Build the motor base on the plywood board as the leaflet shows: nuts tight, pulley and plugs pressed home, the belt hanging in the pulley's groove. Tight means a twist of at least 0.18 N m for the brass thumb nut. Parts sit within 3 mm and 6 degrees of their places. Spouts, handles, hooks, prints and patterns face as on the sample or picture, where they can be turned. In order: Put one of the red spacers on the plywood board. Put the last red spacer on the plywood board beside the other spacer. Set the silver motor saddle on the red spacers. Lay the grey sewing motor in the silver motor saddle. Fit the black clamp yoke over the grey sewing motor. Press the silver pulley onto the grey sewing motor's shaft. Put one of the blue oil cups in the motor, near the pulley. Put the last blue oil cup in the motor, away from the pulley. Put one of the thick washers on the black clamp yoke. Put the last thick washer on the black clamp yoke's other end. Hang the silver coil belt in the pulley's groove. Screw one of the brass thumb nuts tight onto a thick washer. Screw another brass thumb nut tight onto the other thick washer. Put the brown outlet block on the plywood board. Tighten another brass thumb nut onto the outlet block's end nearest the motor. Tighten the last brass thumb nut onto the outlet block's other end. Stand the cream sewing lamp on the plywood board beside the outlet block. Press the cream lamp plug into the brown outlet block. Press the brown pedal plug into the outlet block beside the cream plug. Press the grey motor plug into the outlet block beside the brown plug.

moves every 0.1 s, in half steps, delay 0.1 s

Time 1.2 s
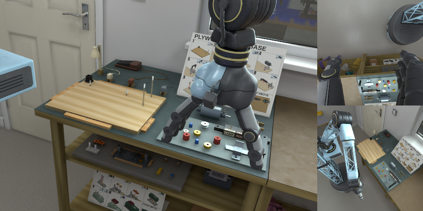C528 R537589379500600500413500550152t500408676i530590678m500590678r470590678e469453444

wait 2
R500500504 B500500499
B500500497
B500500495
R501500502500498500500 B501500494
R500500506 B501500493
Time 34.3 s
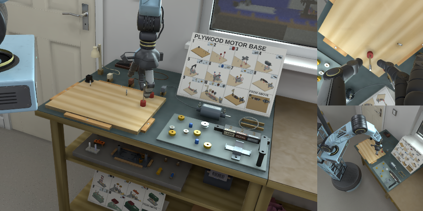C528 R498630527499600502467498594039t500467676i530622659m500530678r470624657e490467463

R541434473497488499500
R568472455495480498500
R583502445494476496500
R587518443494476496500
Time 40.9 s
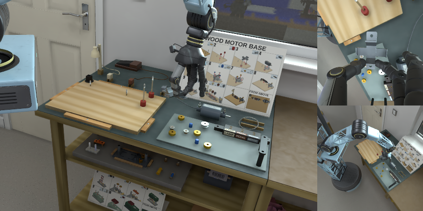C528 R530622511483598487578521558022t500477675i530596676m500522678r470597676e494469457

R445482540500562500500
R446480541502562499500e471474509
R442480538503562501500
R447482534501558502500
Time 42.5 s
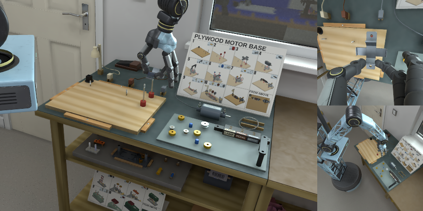C528 R504614530480598508591521465022t500477675i530596676m500522678r470597676e477456464

Ri500499500m500456475r500499500
R500498500502500499500
R490506502503502492500
R480518504505504485500r500498500
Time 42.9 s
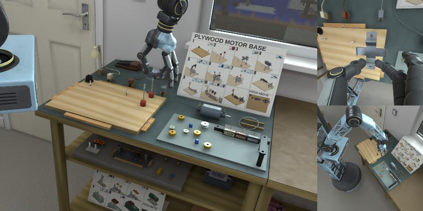C528 R504614530481598508591521465022t500477675i530595676m500522677r470596676e477456465

R472522505504506483500
R475518503504504483500
R486508502504502490500
hold
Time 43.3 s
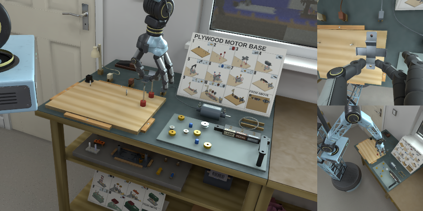C528 R499619531492599512592511463022t500477675i530595676m500522677r470594676e471453469

hold
R502500499
hold
hold
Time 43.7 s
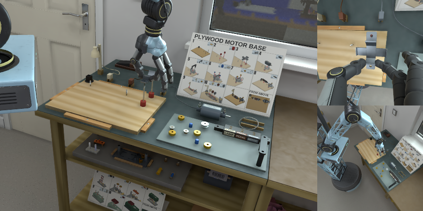C528 R499619531493599512592511462022t500477675i530595676m500522677r470594676e470453469

R500506500499502498500
R500514500
R498524501
R500532500
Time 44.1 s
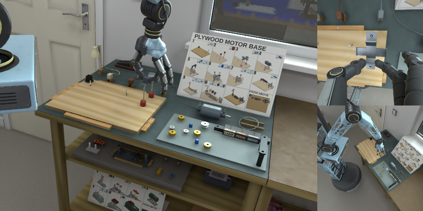C528 R499621531494599512592510462022t500477675i530595676m500522677r470594676e470454471

R499550498
R500564500
R500562500
R502550499
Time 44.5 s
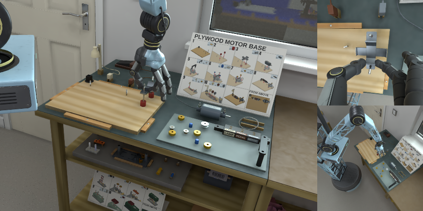C528 R499633531493599512592511462022t500477675i530595676m500522677r470594676e475461476

R499534498
R500522500
R500510500
Rt500526489m500456474
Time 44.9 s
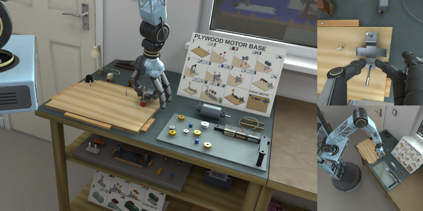C528 R499640531494599512592510462022t500477675i530595676m500522677r470594676e479467480

hold
hold
Rt500514496m500476490
Rt500501500m500499500
Rt500499500m500501500
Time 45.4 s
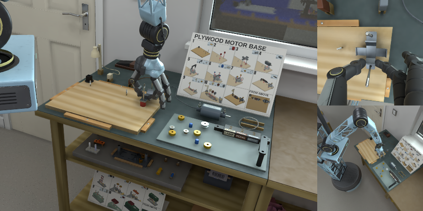C528 R499640531494599512592510462023t500476675i530595676m500522678r470594676e479467479

hold
Rt500499499m500499499
Rt500499500i500502499m500500499r500502499
Rt500495500i500504498m500504499r500504498
Rt500492501i500515492m500506500r500514493
Ri500517491r500522488
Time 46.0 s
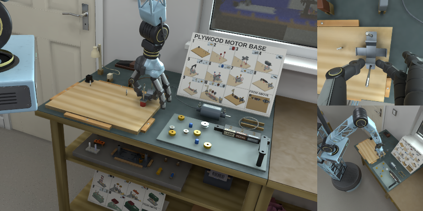C528 R499640531494599512592510462029t500474675i530596675m500526678r470595675e479467479

Rt500497501i500516490m500502501r500520488
Ri500515489r500514490
Ri500512491r500509493
Rr500506495
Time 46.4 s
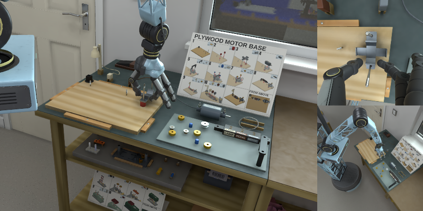C528 R499640531494599512592510462039t500468676i530616664m500530678r470618662e479467479

Ri500503497
Ri500501499
R500488500t500497500i500503497m500503500
R500470500t500493500m500506500
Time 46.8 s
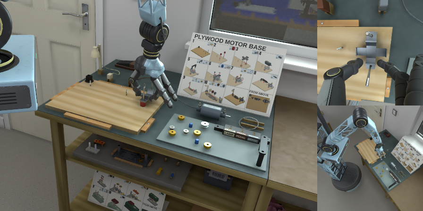C528 R499640531494599512592510462039t500468676i530622660m500530678r470624657e479467479

R500444500t500490500m500509500
R500418500t500489500m500511500e469448461
R510414498498492501500t500489500m500510500
R530428494497478499500
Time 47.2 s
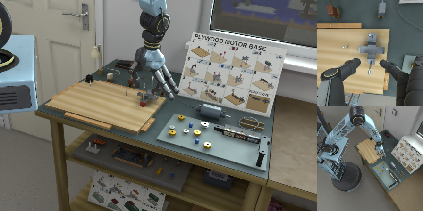C528 R499629531494599512592510462056t500460676i530622660m500539678r470624657e474459474

R553460494499462498500
R574494492499450496500t500498500
R584516490499442496500
R587524491498438494500
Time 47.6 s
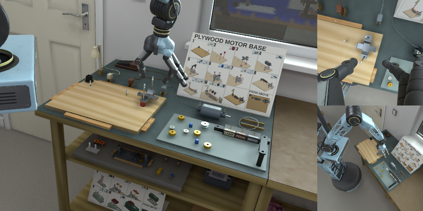C528 R509619530494599509599508486069t500452676i530622660m500545678r470624657e477456467

R587524491498438494500
R586524489498440494500
R586526489500440494500
R584526490500440494500
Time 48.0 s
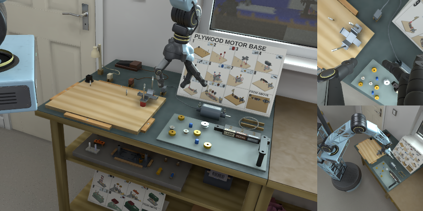C528 R528625527493600505595505532069t500452676i530622660m500545678r470624657e490467462

R586524489500442494500e553554476
R584524490500440494500e550556475
R584526490499440492500e545556478
R582524490499442492500
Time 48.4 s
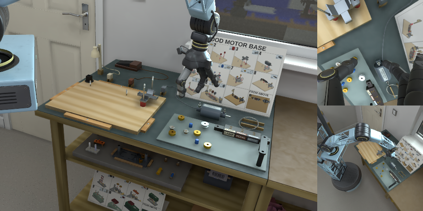C528 R546630525496600502571502571069t500452676i530622660m500545678r470624657e502479457

R574520492498448494500
R557516492499460496500
R535510495500476496500
R513504499501490497500
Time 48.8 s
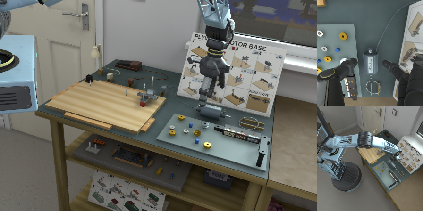C528 R562635523499600500539501592069t500452676i530622660m500545678r470624657e509490453

hold
R500500500
hold
R497508499
R496526500
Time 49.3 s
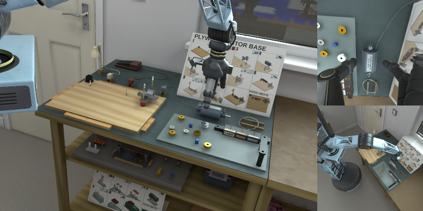C528 R564635523500600500535500594069t500452676i530622660m500545678r470624657e510491453

R496542500500502500500
R498548501
R500542500
R500530500
